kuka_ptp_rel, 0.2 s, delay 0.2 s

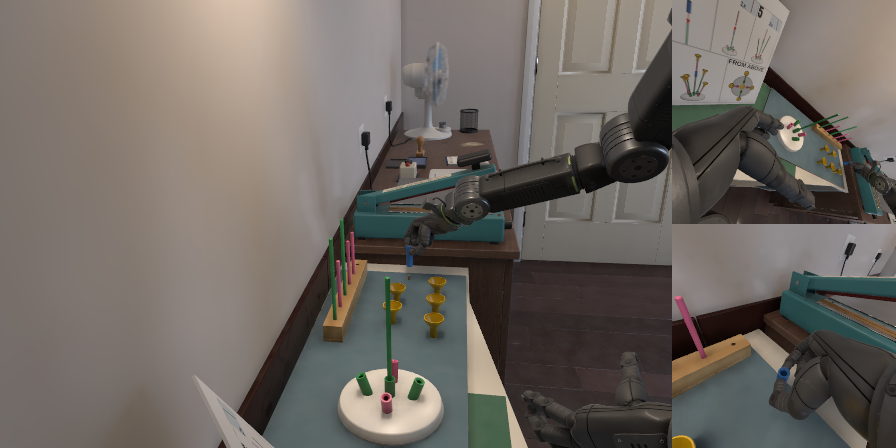R joints -10 33 20 65 6 -30 85, 381 -627 32, 50 4 -87, 9 -100 0, 4, tips 14 26 90, 15 48 92, 5 37 55, -8 35 49, -18 34 44. L joints -9 10 -4 106 71 -66 35, 397 49 191, -22 -96 -15, -88 13 45, 81, tips 13 10 103, 18 -89 104, 3 -90 105, -11 -90 102, -24 -88 86. Torso joints 891. Base. Camera 678 455 533, -12 -93 -36, -99 15 -5

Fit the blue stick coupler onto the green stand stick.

R: PTP_REL {A1 -2.43, A2 0.35, A3 -1.92, A4 5.94, A5 0.65, A6 -2.35, A7 0.80}
R: GRIP(0.0)
L: PTP_REL {A1 0.01, A2 0.00, A3 0.01, A4 -0.09, A5 0.04, A6 0.02, A7 -0.09}
